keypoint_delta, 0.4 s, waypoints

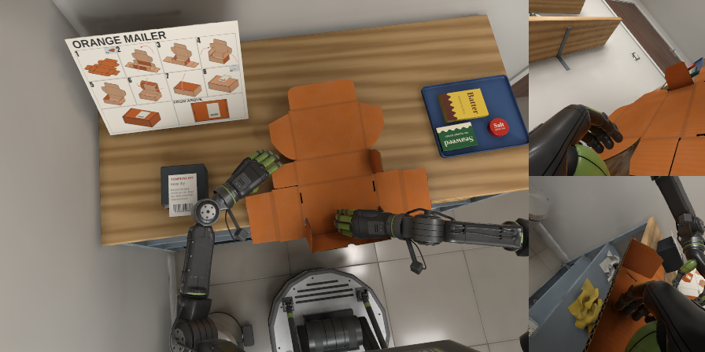R 267 1015 119, -9 93 35, -99 -3 -16, 76, tips 15 1 124, 21 92 125, 4 93 126, -12 92 122, -27 91 108. L 27 960 255, 50 74 45, -56 67 -49, 46, tips 15 -16 124, 21 -77 125, 4 -77 125, -12 -78 122, -27 -80 109. Base. Camera 1026, 1 97 24, 100 -1 0

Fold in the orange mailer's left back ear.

R503508489491491520500491521t500501501i500500500m500500500r500500500l500503499 L519521503498503498503497503t500501500m500500500r500500500l500500500 B500500500
